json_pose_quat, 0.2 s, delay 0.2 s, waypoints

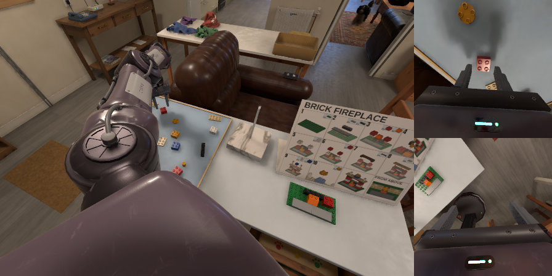R 473 -302 352, 3 -2 -100, -9 -100 1, 110. L 321 768 54, 0 -1 -100, -97 24 0, 46. Base. Head 54 50. Camera 101 65 635, 37 51 -77, 81 -59 0
{"right": {"position": [0.473, -0.302, 0.352], "rotation": [0.007, 0.999, -0.046, 0.015], "gripper": 0.110}, "left": {"position": [0.321, 0.768, 0.054], "rotation": [0.003, 0.615, -0.789, 0.003], "gripper": 0.046}, "base": [0.000, 0.000, 0.000], "head": [0.941, 0.881]}

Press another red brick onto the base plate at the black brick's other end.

{"right": {"position": [0.471, -0.302, 0.353], "rotation": [0.006, 0.999, -0.047, 0.016]}, "left": {"position": [0.321, 0.768, 0.053], "rotation": [0.001, 0.616, -0.788, 0.002]}, "head": [0.940, 0.880]}
